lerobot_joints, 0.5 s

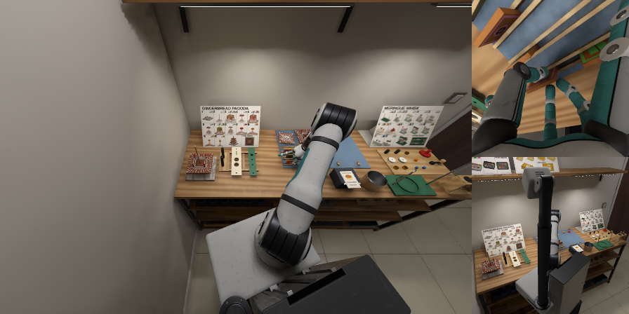R joints 50 56 86 14 38 138, 470 -437 911, 13 9 -99, -93 34 -9, 21, tips 0 -19 147, 112 -36 130, 11 15 146, -11 15 147, -106 -34 135. Torso joints 821. Base. Camera 13 157 1761, 58 -22 -79, -35 -94 0
{"j1.pos": 50.5, "j2.pos": 55.7, "j3.pos": 86.3, "j4.pos": 14.4, "j5.pos": 38.1, "j6.pos": 138.1, "grip.pos": 13, "thumb_x.pos": 0.0, "thumb_y.pos": -18.5, "thumb_z.pos": 146.5, "index_x.pos": 111.8, "index_y.pos": -36.4, "index_z.pos": 130.2, "middle_x.pos": 10.5, "middle_y.pos": 14.6, "middle_z.pos": 146.1, "ring_x.pos": -10.8, "ring_y.pos": 15.0, "ring_z.pos": 146.6, "little_x.pos": -105.7, "little_y.pos": -34.3, "little_z.pos": 135.5, "t1.pos": 821.1, "forward.pos": 0.0, "left.pos": 0.0, "turn_left.pos": 0.0}

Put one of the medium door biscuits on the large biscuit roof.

{"j1.pos": 50.5, "j2.pos": 55.7, "j3.pos": 86.2, "j4.pos": 14.4, "j5.pos": 38.1, "j6.pos": 138.0, "grip.pos": 4, "thumb_x.pos": 0.0, "thumb_y.pos": -10.1, "thumb_z.pos": 146.6, "index_x.pos": 112.8, "index_y.pos": -36.4, "index_z.pos": 129.2, "middle_x.pos": 6.5, "middle_y.pos": 10.0, "middle_z.pos": 146.3, "ring_x.pos": -6.1, "ring_y.pos": 7.6, "ring_z.pos": 146.9, "little_x.pos": -112.7, "little_y.pos": -36.3, "little_z.pos": 129.5, "t1.pos": 821.1, "forward.pos": 0.0, "left.pos": -0.2, "turn_left.pos": 0.0}
